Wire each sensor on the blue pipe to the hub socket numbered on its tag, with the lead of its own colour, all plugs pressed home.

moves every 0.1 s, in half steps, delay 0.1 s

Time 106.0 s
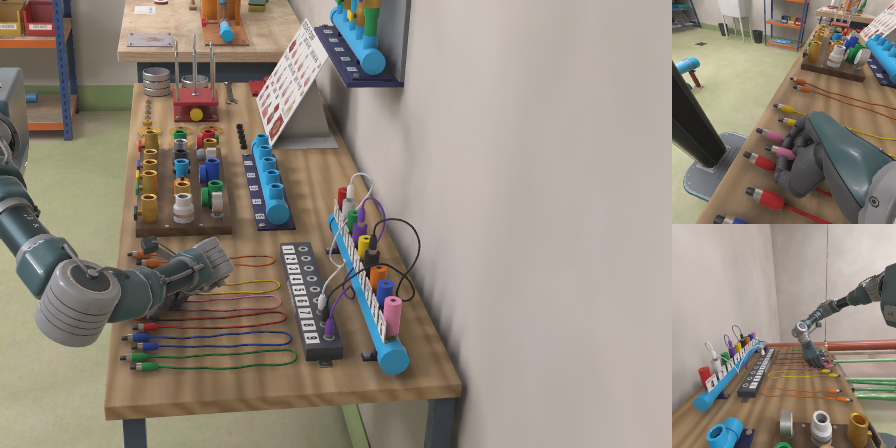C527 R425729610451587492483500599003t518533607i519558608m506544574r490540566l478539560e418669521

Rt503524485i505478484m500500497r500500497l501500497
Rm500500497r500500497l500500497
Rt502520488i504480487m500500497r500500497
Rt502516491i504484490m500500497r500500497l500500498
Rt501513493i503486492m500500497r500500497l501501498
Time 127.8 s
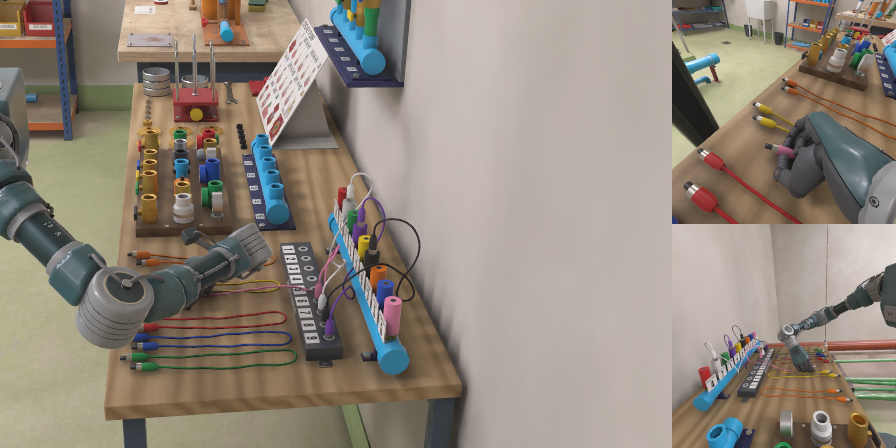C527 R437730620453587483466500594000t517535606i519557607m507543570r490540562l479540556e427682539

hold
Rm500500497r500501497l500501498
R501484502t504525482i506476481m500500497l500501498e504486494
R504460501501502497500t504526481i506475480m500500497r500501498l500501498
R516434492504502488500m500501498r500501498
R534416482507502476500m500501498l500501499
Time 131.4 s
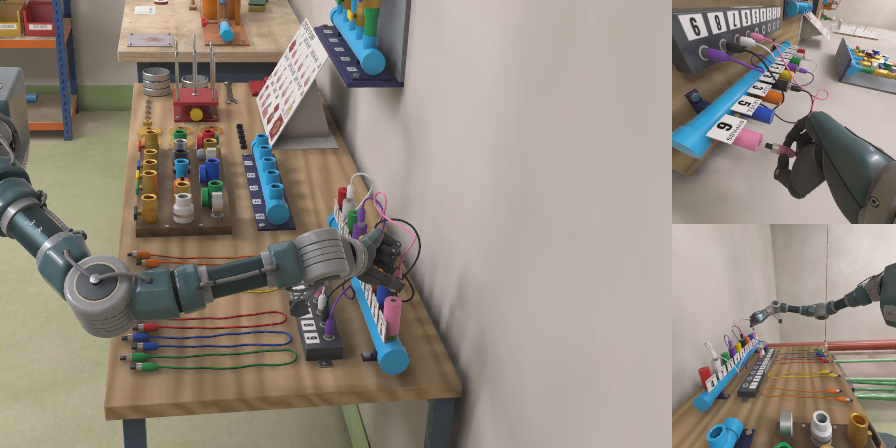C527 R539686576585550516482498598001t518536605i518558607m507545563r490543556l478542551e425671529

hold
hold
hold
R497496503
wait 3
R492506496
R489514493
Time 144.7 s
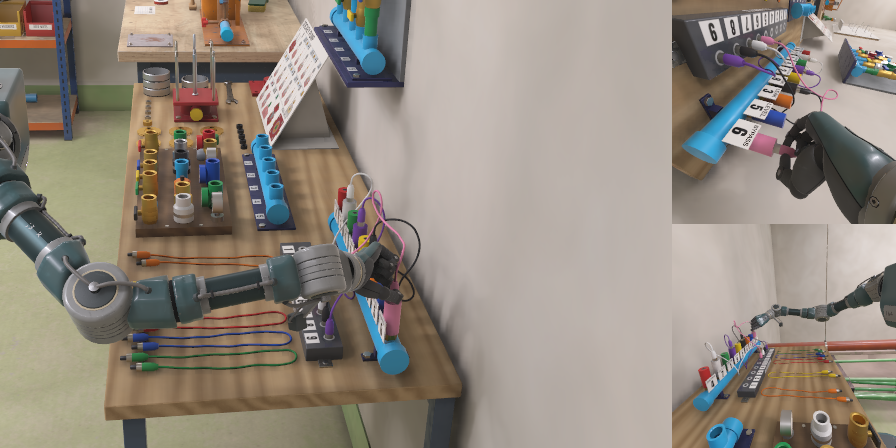C527 R539692576585550516482498598000t515536605i519559608m507544566r490542558l478541552e424674530

Rt502491503i499508500m499500506
Rt500496500i499504500m499499504l500500502
Rt500500499i500501500m499501503r500500502
Ri500499500m500501503
R488494502l500500501
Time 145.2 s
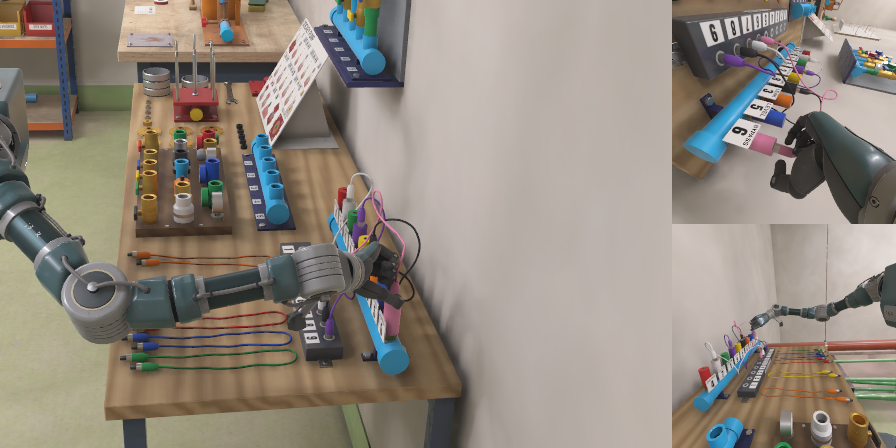C527 R538691575585550516482498598013t518527607i517567608m506542573r490540565l479539558e424674530

R465482497m500501504l500500501e476492468
R440468492498500507500m500501501e463478449
R419458488496500518500m500500499e461464444
R416464491495500529500e469460454
R422482500496500535500e478464467
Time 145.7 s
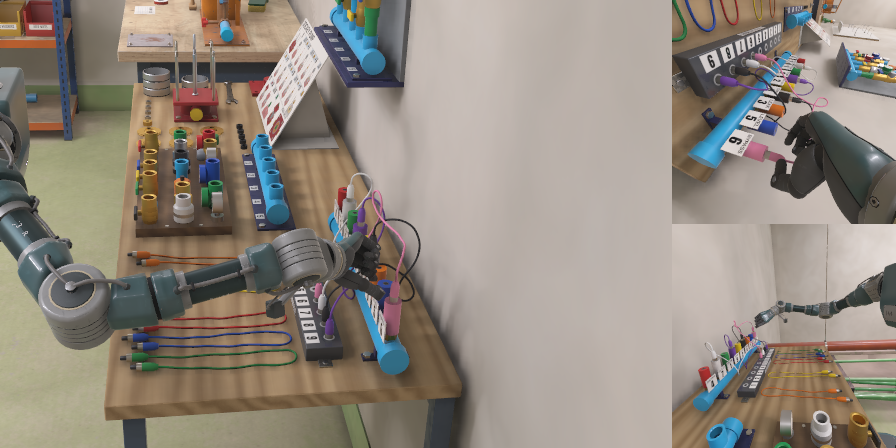C527 R528686573582555515483499598012t517528607i517567608m506544575r490540566l478539559e417670520

R428498506494500538500
R434512511492498539500
R436516512494498538500
R437518514494500538500
R437518514494500538500
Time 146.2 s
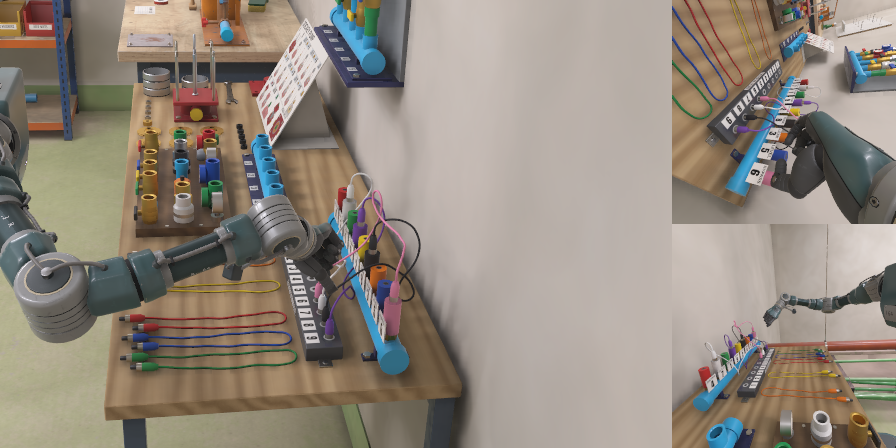C527 R508687574559580511483499598012t517528607i517566608m506543574r490540566l478539559e413663514

R437520514494500538500
R437522514494500538500
R437522514492500537500
R438522516492500537500
R438524516494500538500
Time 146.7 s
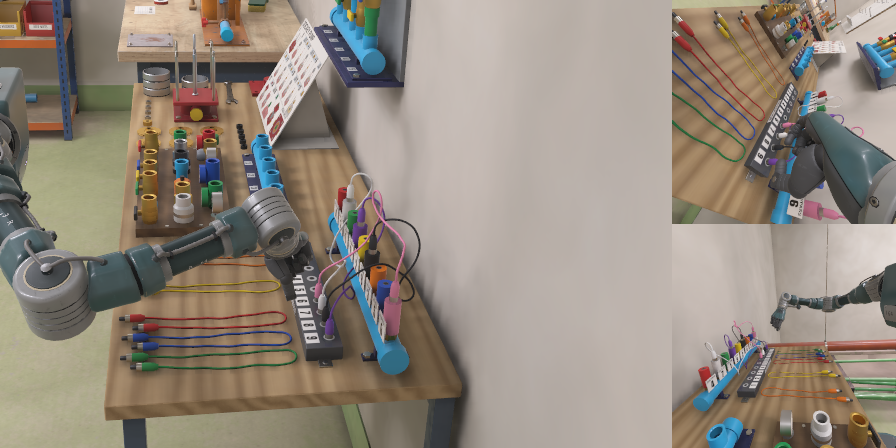C527 R490694577529596506483499599012t517528607i517566608m506543574r490540566l478539559e413662514

R433528513494498538500
R427534511494500538500e494500496
R419540512494500536500
R415544511494500536500
R410550510494500536500
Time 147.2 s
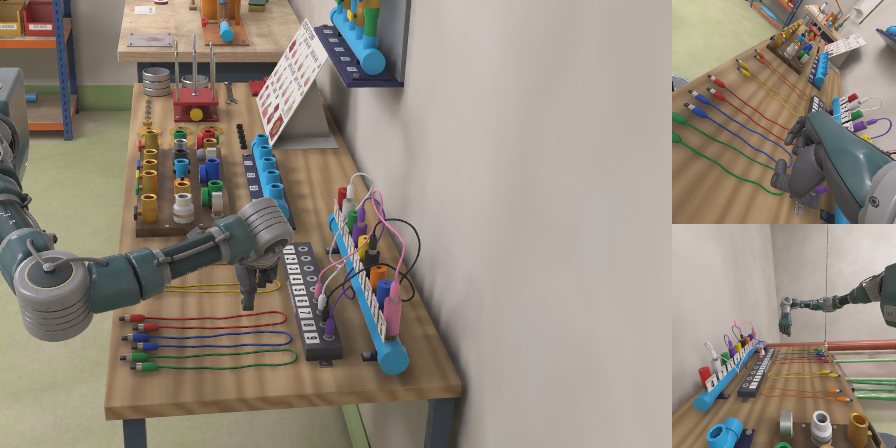C527 R471702579495600500483500599012t517528607i517566608m506543574r490540566l478539559e412662513

R410552509494500536500
R412552508494500536500
R412552510494500536500
R422546508494500532500
R436536506496500525500
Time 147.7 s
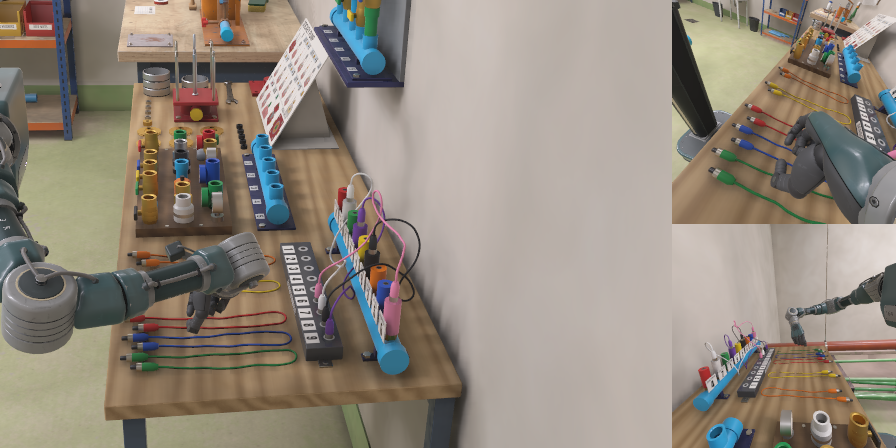C527 R446716581462592493483500599012t517528607i517566608m506543574r490540566l478539559e408666511

R459524504497500516500
R480510503
hold
hold
hold
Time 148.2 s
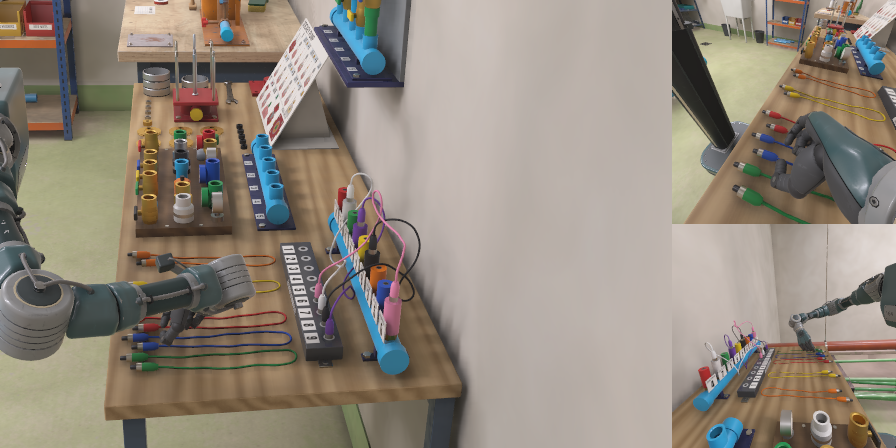C527 R436721581451587491483500599012t517528607i517566608m506543574r490540566l478539559e406668511

hold
hold
R499500503
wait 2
R498500501
hold
R498502501
R489510500
R480522498
R475530496
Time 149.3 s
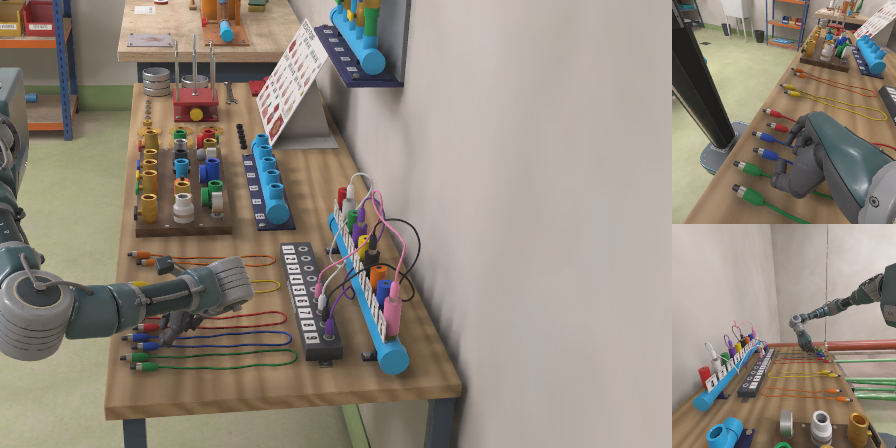C527 R436723581451587491483500599012t517528607i517566608m506543574r490540566l478539559e406668511

R478530497
R478524497
R478516499
R485508499
hold
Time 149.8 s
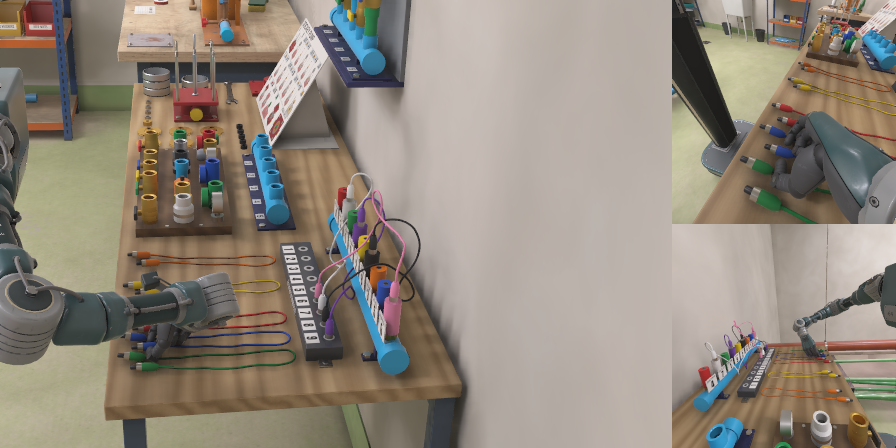C527 R430730580451587491483500599012t517528607i517566608m506543574r490540566l478539559e402669509

R498500501501500502500
hold
R496500501500500500500
Re501492497
Rt500500499
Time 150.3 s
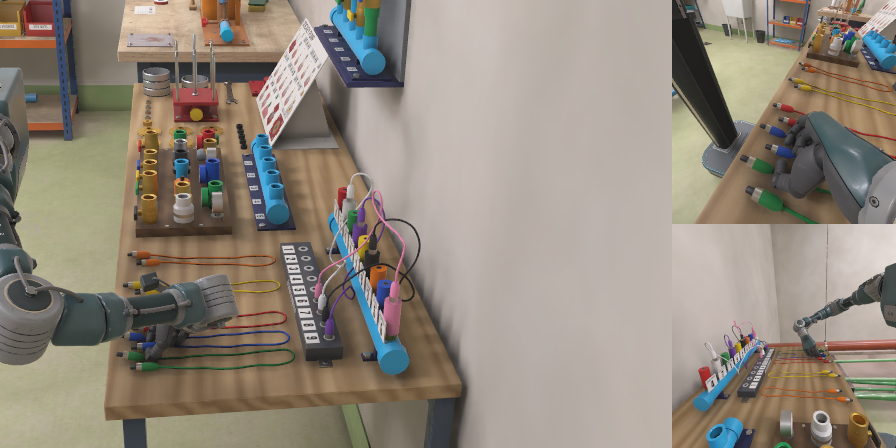C527 R430730580451586492483500599012t518528607i517566608m506543574r490540566l478539559e402669509

hold
Ri500499500
hold
hold
Rt500502501i500497501
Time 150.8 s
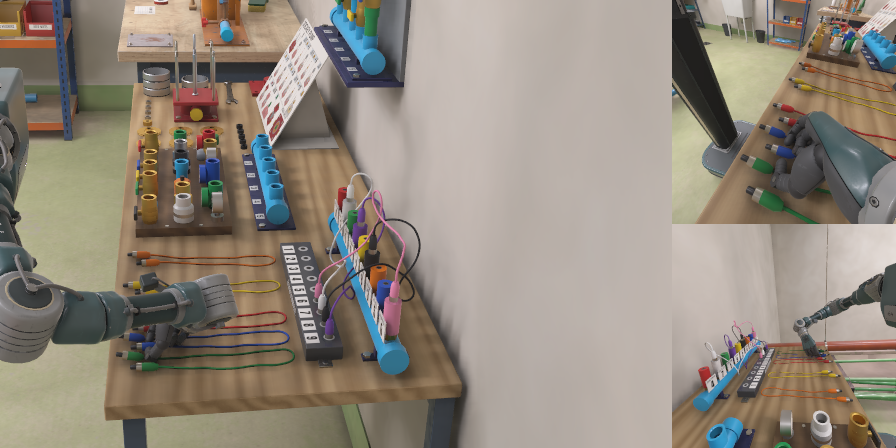C527 R430730580451586492483500599012t518528606i517566608m506543574r490540566l478539559e402668509

Rt500504501i501495501
Ri501495500
Rt500504500i501494499
Ri501494500
Ri500495500
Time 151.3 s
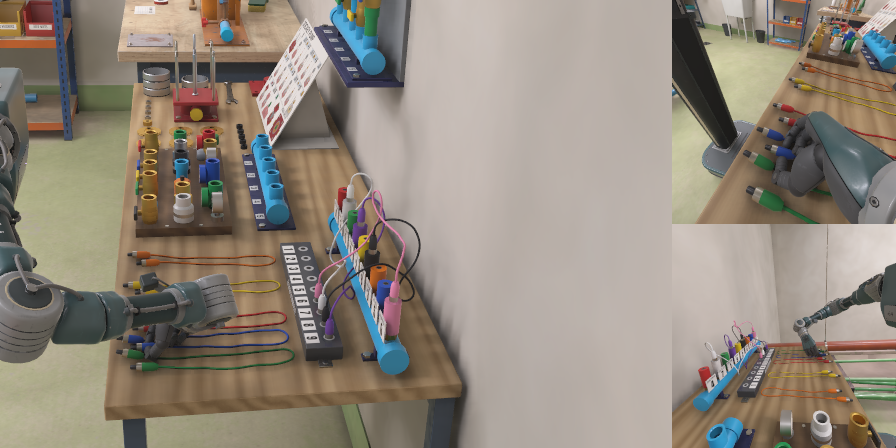C527 R430730580451586492483500599004t518532607i519560608m506543574r490540566l478539559e402668509

Rt500503498i500496498
Rt501513493i502487492m500500497r500500498l501500498
Rt503522487i505480485r500500497
Rt503524486i505478484m500500497l501500497
Rm500500497r500500497
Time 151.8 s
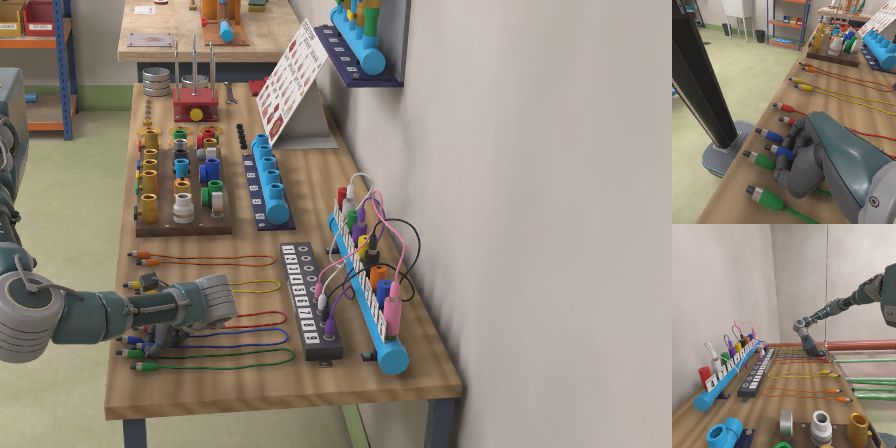C527 R430730580451586492483500599001t518534606i519557608m506543572r490540564l479539558e402668509

Rt502523485m500500497r500500497l500500498
Rt502523485i505477483m500500497r500500497l500500498
Rm500500497r500500497l500500498
hold
Rt502524485m500500497r500501497l500501498
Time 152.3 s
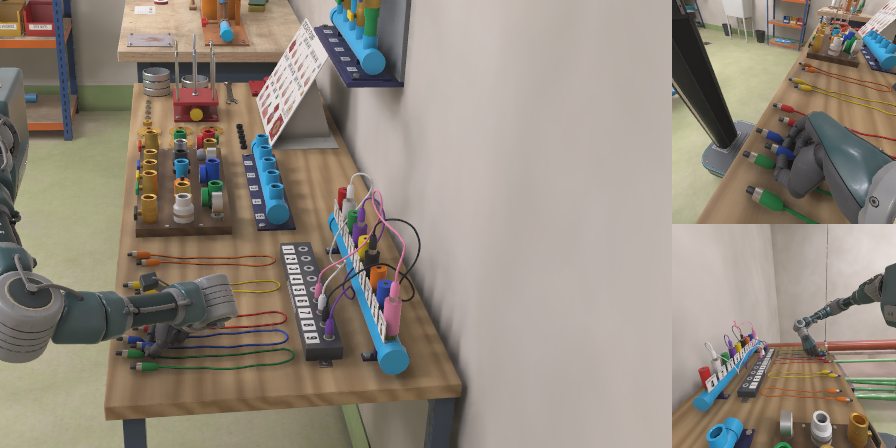C527 R430729580451587492483500599001t518534606i519557608m506543567r491540560l479540554e402668509

hold
hold
R498502501i505476482m500501498r499501499l500501498
hold
hold
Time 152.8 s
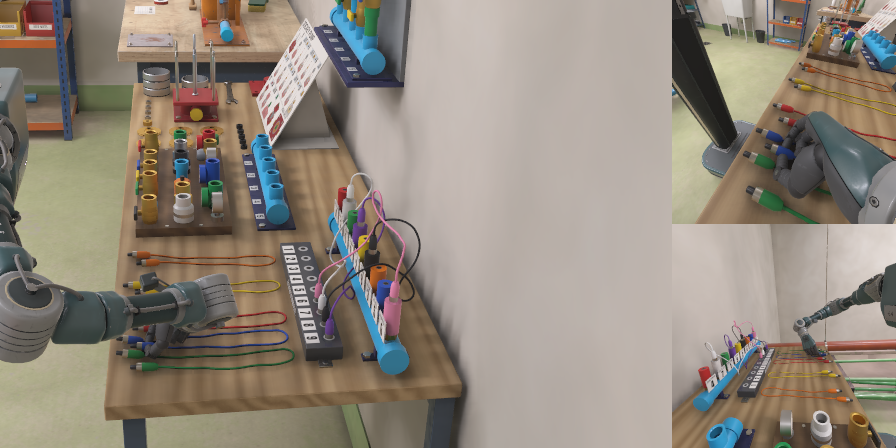C527 R430729580451587492483500599001t518535606i519558609m506544564r490541557l478541552e402668509

Rt503524484m500501499r500501499
R499494503499500498500t503527480i506473478
R502472506501502496500t504528479i507472477r500502499
R510448509499502490500
R523436517498506477500
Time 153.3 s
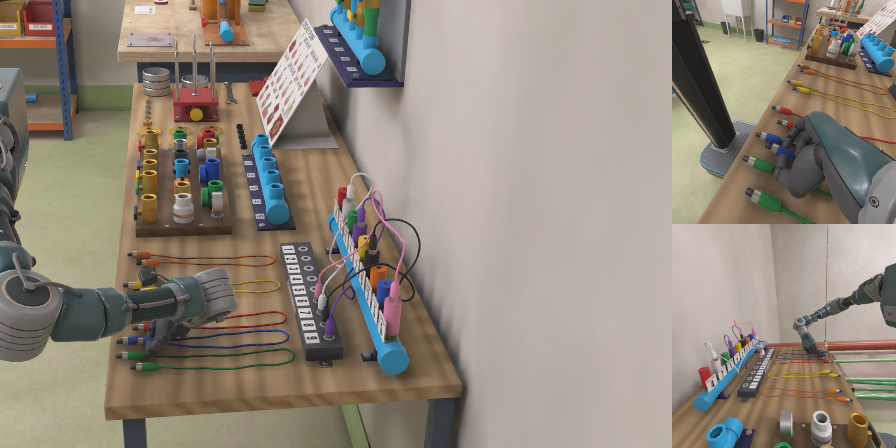C527 R431726580452588492484500599001t518535606i518558609m506545562r490543556l478541551e402667508

R534436524497508467500
R538438529497508463500
R538442531497508463500
R540446530497510463500
R540448530497510463500
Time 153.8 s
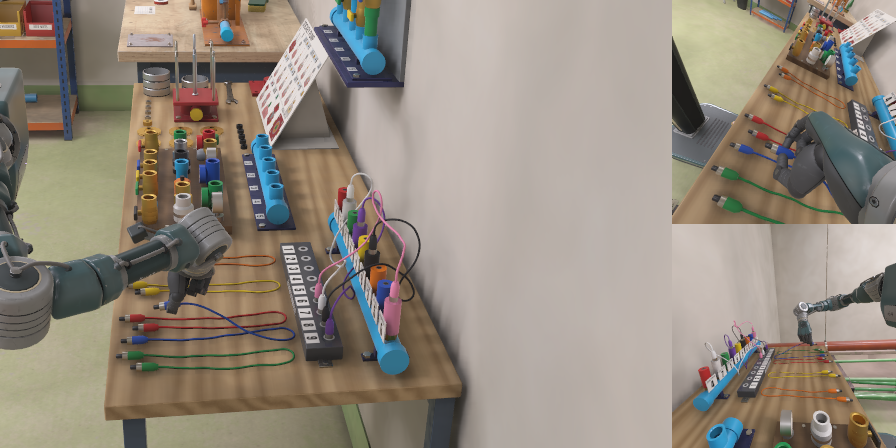C527 R441710587480598492492506599001t518535606i518558609m506545562r490543556l478541551e402661506

R545450533497510463500
R554454538497508463500
R564460543497508463500
R570466549497510461500e545504531
R576468552497510461500
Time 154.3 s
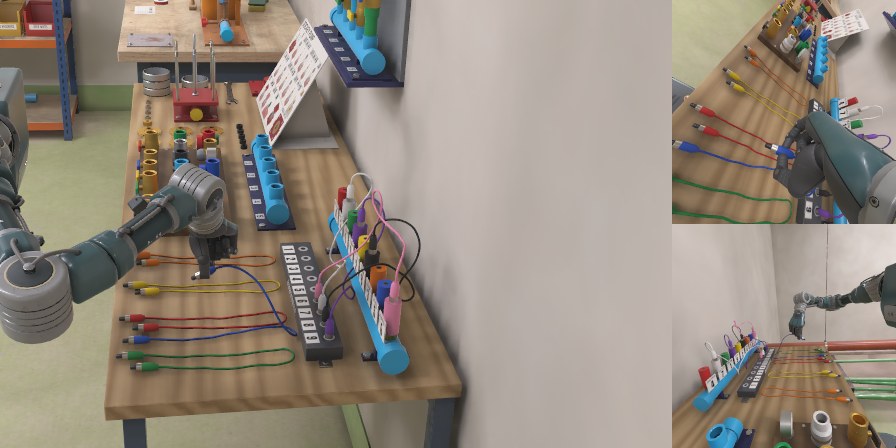C527 R458698597514599491503509600001t518535606i518558609m506545562r490543556l478541551e407660510

R578470553497508461500
R581472554497508463500
R581472554497510461500
R581472554497510461500
R581472554495510462500
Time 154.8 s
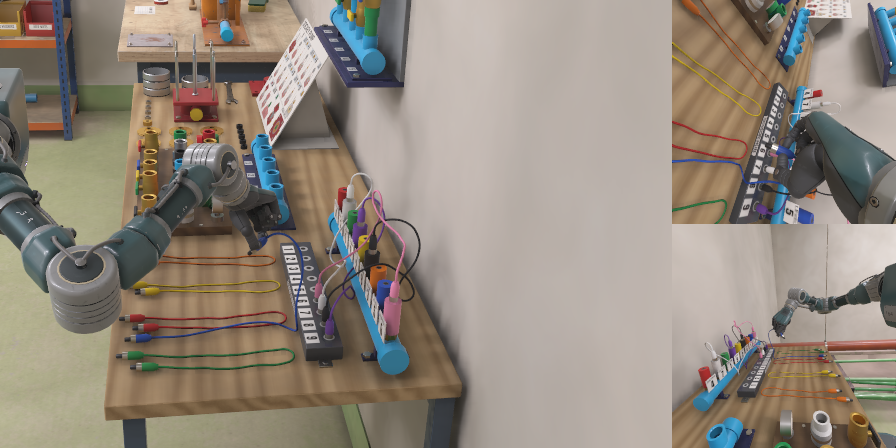C527 R480690611546588486515508599001t518535606i518558609m506545562r490543556l478541551e421664521

R581472554495508462500
R578476553497508461500
R575490550497508461500
R561514542497508463500
R535558528496508465500
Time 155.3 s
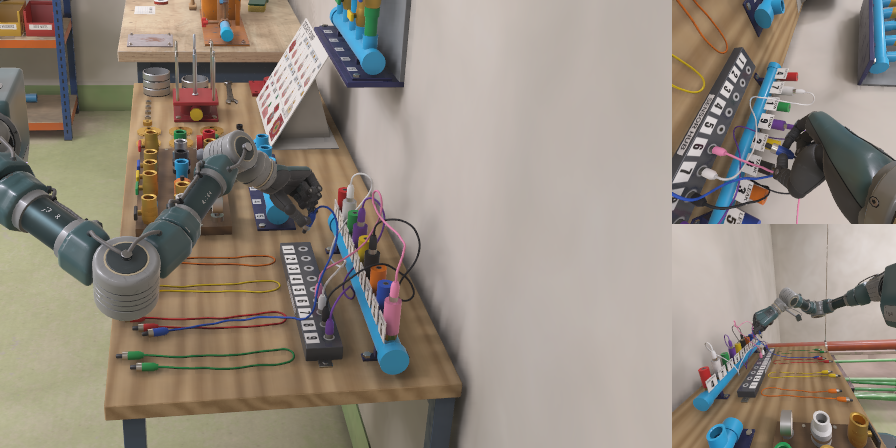C527 R503684624571567479525504597001t518535606i518558609m506545562r490543556l478541551e432668537

R511594513496508472500
R497610503498504477500
R492606501498502482500e464562500
R492586501
R494556502501500496500
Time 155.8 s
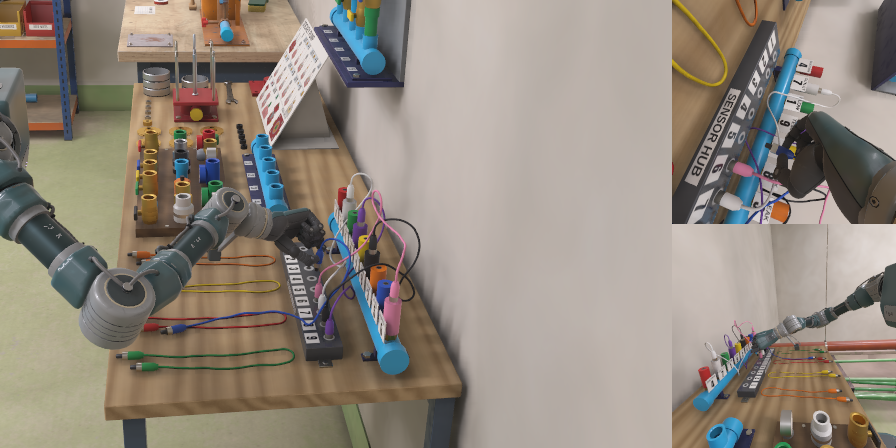C527 R505707627582551474530499595001t518535606i518558609m506545562r490543556l478541551e427684541

R498528501
hold
hold
hold
hold
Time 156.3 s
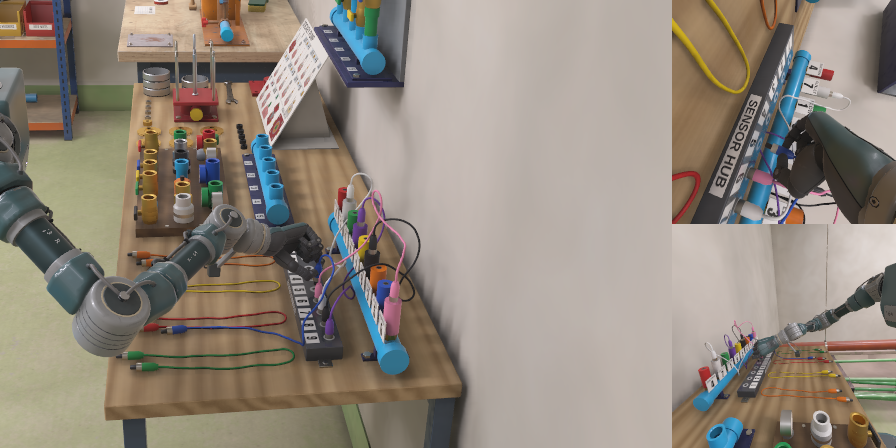C527 R505712627583550475530498595001t518535606i518558609m506545562r490543556l478541551e424688541

hold
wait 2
R493506498
R490512497
R490512497
R496508499
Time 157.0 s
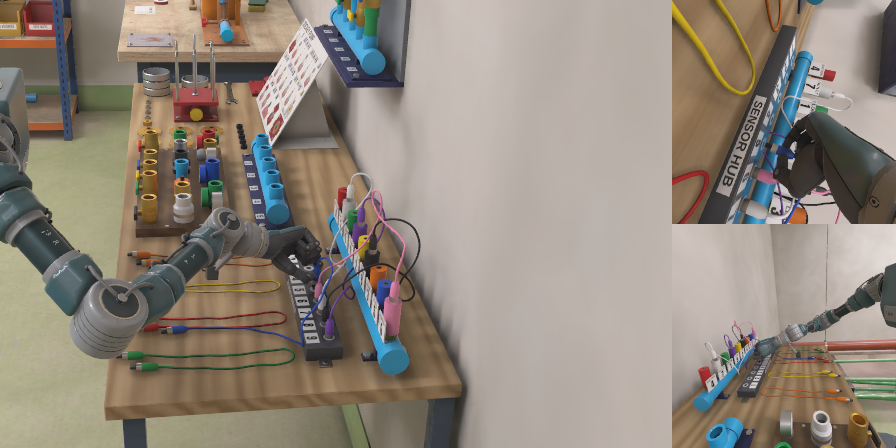C527 R504714626583550475530498595001t518535606i518558609m506545562r490543556l478541551e424688541

R501506502
R505502502
R505502502
R505502502
R501502502
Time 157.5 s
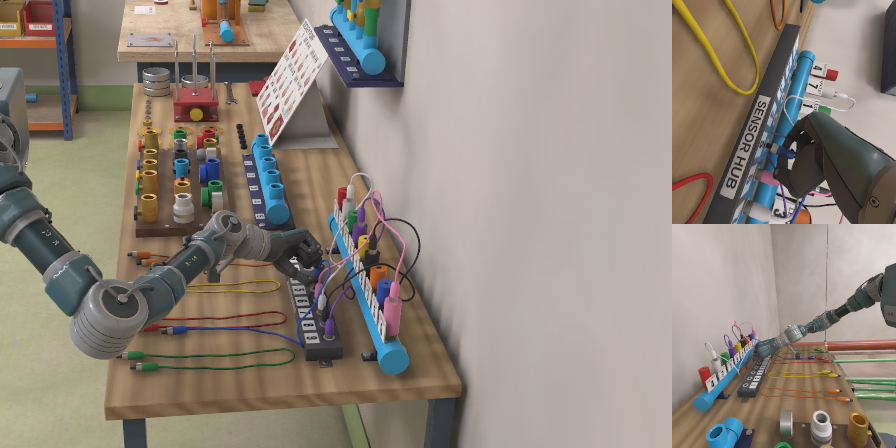C527 R505715626583550475530498595001t519535606i518558609m506545562r490543556l478541551e423689541

R494504502
R494504500
hold
hold
hold
hold
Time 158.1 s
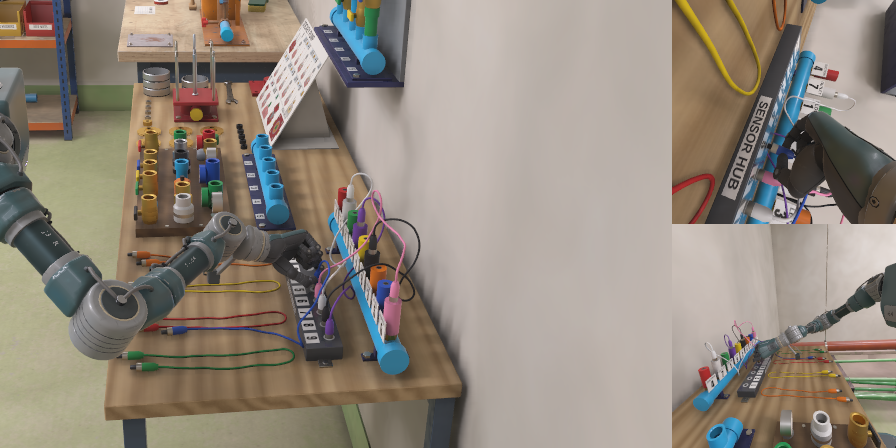C527 R505716626583550475530498595001t519535606i518558609m506545562r490543556l478541551e423689541

R493504505
R489506506
R489510506
R492514503
R494520500
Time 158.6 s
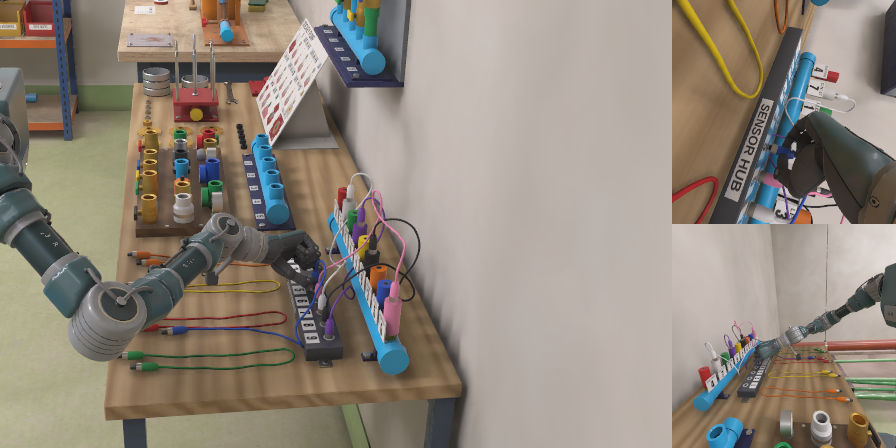C527 R504716627583550475530498595001t518536606i518558609m506545562r490543556l478541551e423690541

R494526500
R493532498i507471475
R490534497
R490534495
R490532495
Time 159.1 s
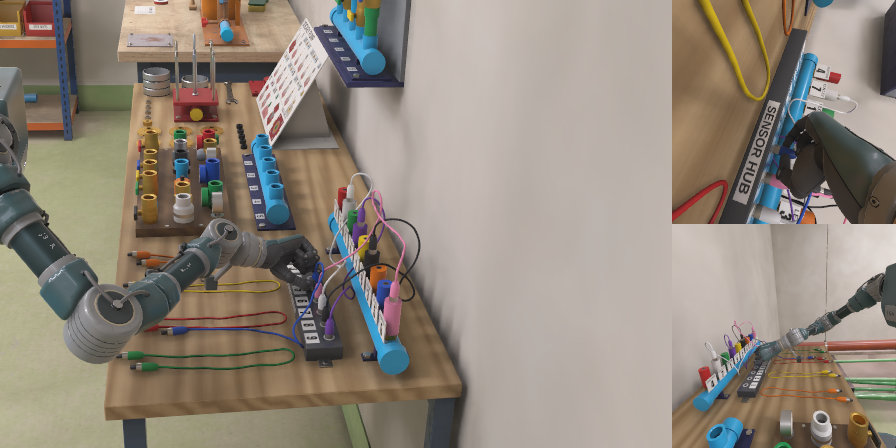C527 R504719627584549475530497595001t515537605i518560610m506545562r490543556l478541551e421691541

R492530494
R494526496
R497512499
R499498503
R499496504
hold
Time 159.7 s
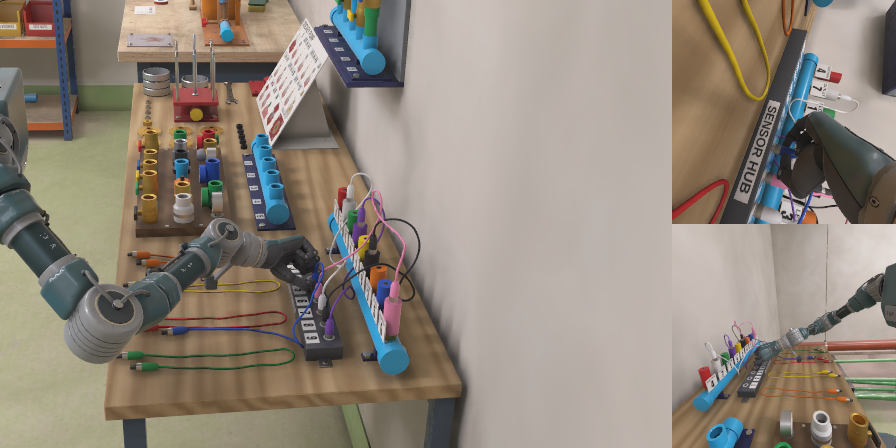C527 R504719626583550475530498595000t515537605i518560609m506545562r490543556l478541551e422691541

hold
R499496503t503514492i503482490
Rt499500500i500499500
Rt500499500i500501500
R498498501t499499500i499502500
Rt500498499i500502499
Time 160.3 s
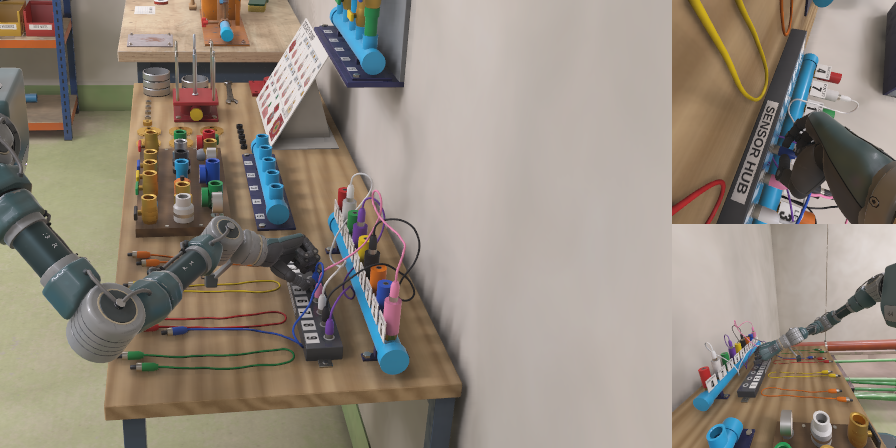C527 R504718627583550475530498595003t515535606i518561610m506545562r490543556l478541551e422691542

Rt500498499i500503499
Rt500492501i499507499m500499504r500498504l500500502
Rt501494501i499505499m500498507r500499503l500499503
Ri499502499m500499508r500498507l501498506
R485492505t502499500m500500506l500499504
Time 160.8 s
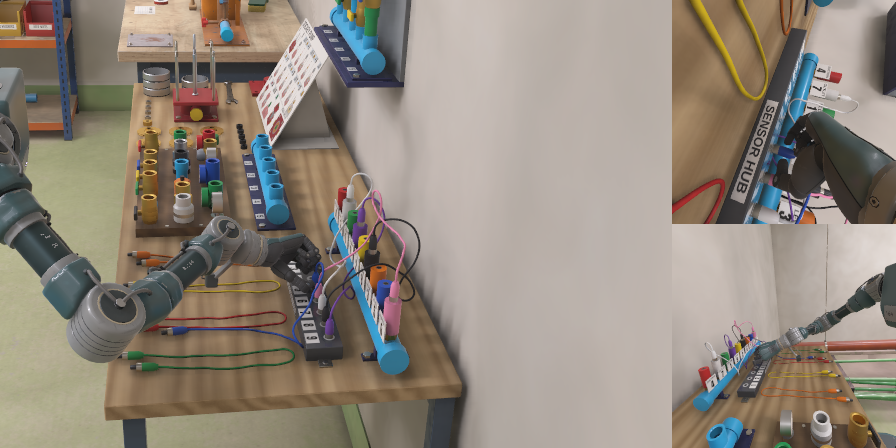C527 R504718627583550475530498595012t516528606i517567608m506543568r490542559l478541553e422691541

R464480513m500500505r500500504l500500503
R441470519499498509500i500499500r500500502l500500502e506486492
R427462522499494522500r500500502
R434460513498490530500l500500502
R455470499500488536500
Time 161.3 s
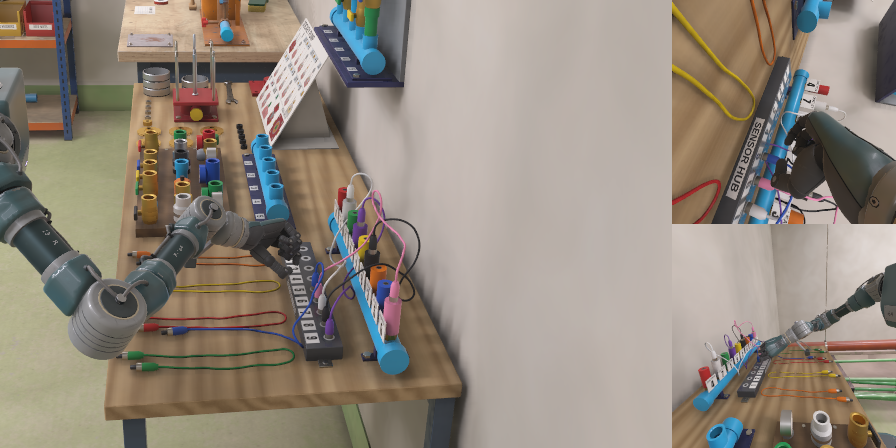C527 R491712630578558477527502596012t517528606i517566608m506543574r490541565l478540558e423688540

R474476486501488538500r500499501l501500501
R484480478499490540500
R489482476499488539500
R491486475501488538500l500499500
R494486472501488538500
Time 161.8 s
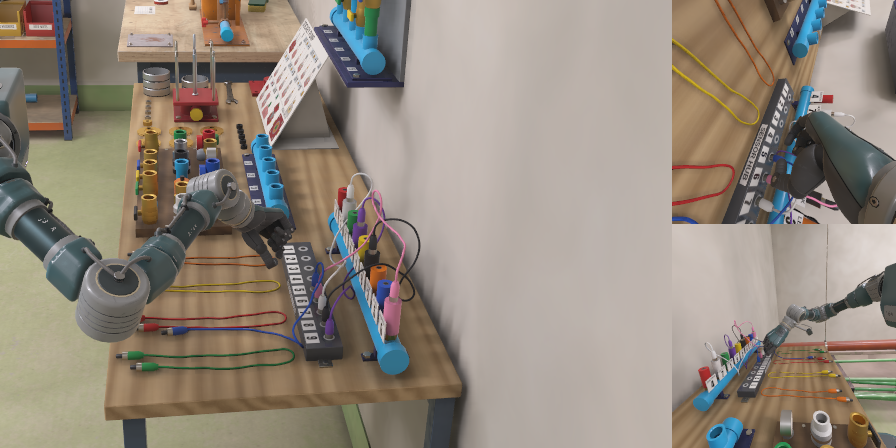C527 R485707625557581484514510598012t517528606i517566608m506543574r490540566l479540559e427676535

R494486470501488540500
R494488470499490540500
R493490473499490539500
R491492475501488538500
R489494474501488538500
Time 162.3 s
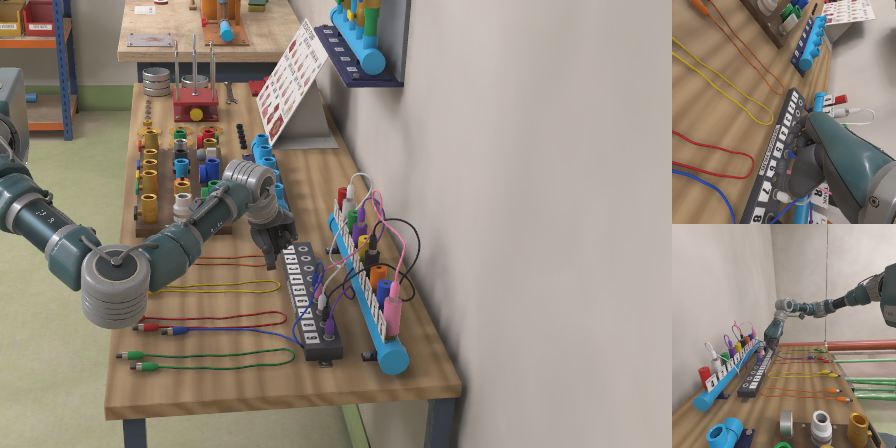C527 R483705617527596488500513599012t517528606i517566608m506543574r490540566l479539559e429669533

R487496475501488538500
R485498476499488539500
R481504477499488539500
R477508478499488539500
R475512477498488537500
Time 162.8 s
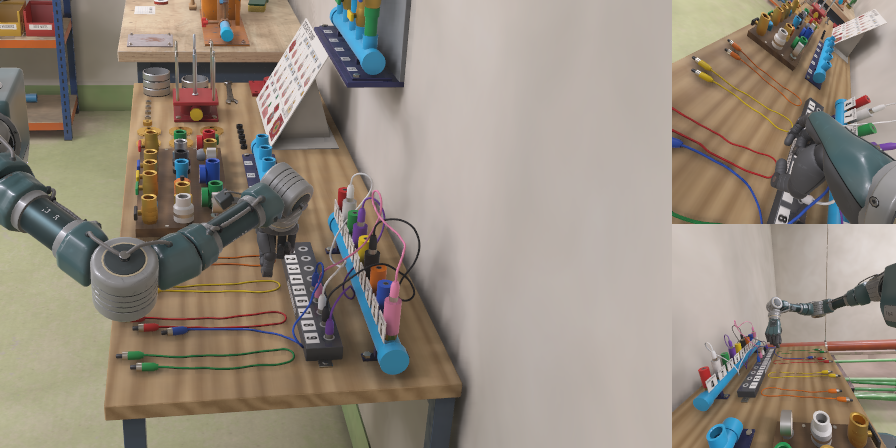C527 R478705610493599489484510598012t517528606i517566608m506543574r490540566l479539559e432668536

R471514478498488537500
R469518479499490539500
R470518481499490539500
R471516485499490532500
R476512487499492526500
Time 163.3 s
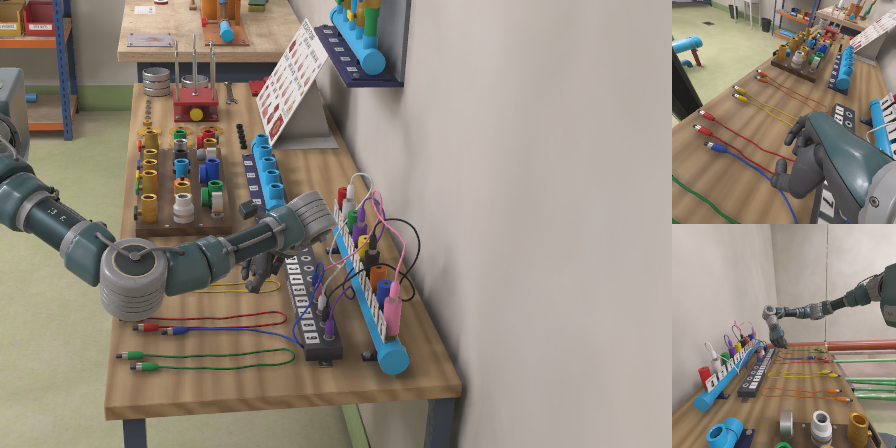C527 R470709604461591485471503596012t517528606i517566608m506543574r490540566l479539559e434670541

R482508491500494517500
Re504498505
hold
R498500501
hold
